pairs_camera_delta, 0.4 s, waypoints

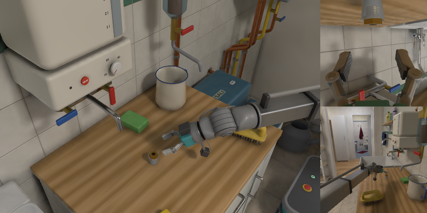R 14 122 900, -87 38 32, 0 63 -77, 54. Camera 1613, 1 -77 -64

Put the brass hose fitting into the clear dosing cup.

position x=+40 y=-11 z=-9 rotation rx=+0.0 ry=-3.1 rz=+3.8 grip=+7
